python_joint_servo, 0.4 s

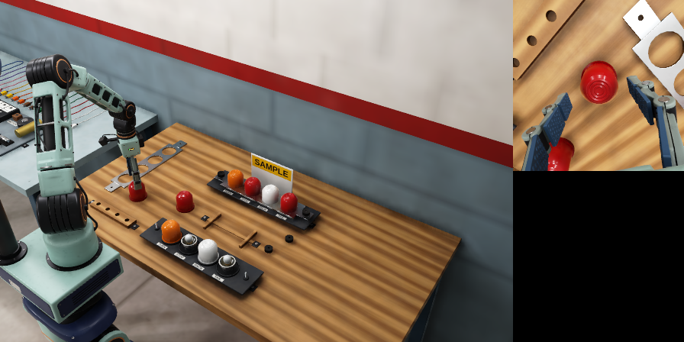R joints -50 36 -26 107 23 42 41, 443 230 88, 0 0 -100, 50 87 0, 82. Torso joints 440. Base. Camera -475 -1001 1190, 65 48 -59, 59 -81 -1
arm.servo_j([-0.868, 0.627, -0.455, 1.876, 0.396, 0.733, 0.708])
arm.gripper.move(0.082)
torso.move(0.440)
base.move(0.000, 0.000, 0.000)

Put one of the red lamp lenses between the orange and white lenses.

arm.servo_j([-0.832, 0.698, -0.410, 1.883, 0.435, 0.652, 0.676])
